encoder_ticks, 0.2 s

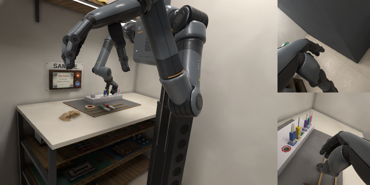R joints 46 104 -110 118 -119 71 21, 120 -516 120, 5 -30 -95, -92 -39 8, 24, tips 17 26 124, 25 67 124, 6 67 125, -13 40 67. L joints 6 19 21 144 29 -115 5, 421 358 384, 1 0 -100, -100 0 -1, 96, tips 17 13 122, 29 -106 123, 6 -107 125, -18 -107 121. Torso joints 807. Base. Camera 502 704 402, -46 -87 -20, -89 44 11
2567,3234,796,3385,692,2850,2288,24,17,26,124,25,67,124,6,67,125,-13,40,67,2116,2263,2292,3684,2374,739,2104,96,17,13,122,29,-106,123,6,-107,125,-18,-107,121,807,0,0,2048

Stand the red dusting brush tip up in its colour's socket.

2574,3285,807,3362,850,2792,2041,24,17,26,124,25,67,124,6,67,125,-13,40,66,2117,2264,2291,3684,2374,739,2104,96,17,13,122,29,-106,124,6,-107,125,-18,-107,121,807,0,0,2048
